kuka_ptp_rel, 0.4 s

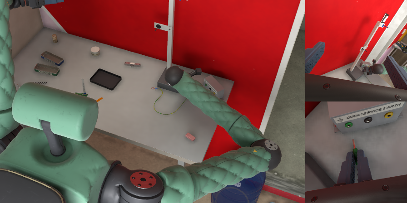R joints 68 39 -77 108 -144 100 98, 827 -186 16, 49 -36 -80, -59 -81 0, 7. L joints 160 4 145 117 -83 -89 55, 709 392 469, 64 -77 -7, -74 -64 20, 110. Torso joints 558. Camera -444 -505 1423, 61 26 -75, 39 -92 0

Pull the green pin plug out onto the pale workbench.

R: PTP_REL {A1 0.05, A2 -0.07, A3 0.02, A4 0.04, A5 0.04, A6 0.12, A7 0.04}
R: GRIP(20.0)
